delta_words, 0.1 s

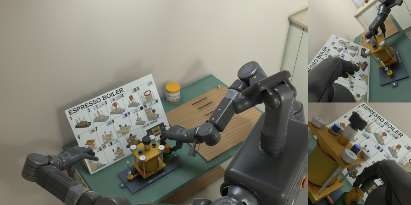R -10 1192 1060, -36 91 18, -81 -40 42, 23, tips 14 27 124, 24 65 126, 6 65 124, -10 41 57, -22 41 51. L -318 1072 857, 18 96 21, -61 28 -74, 96, tips 15 12 123, 21 -106 124, 4 -106 125, -13 -107 122, -28 -104 102. Base. Camera 1281, -4 66 75, 100 6 0

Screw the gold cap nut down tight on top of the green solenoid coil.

R left 3 near 2 cw 23 close 15t503517495i498490497m500495498r500502499l501499501 L right 0 B500500500
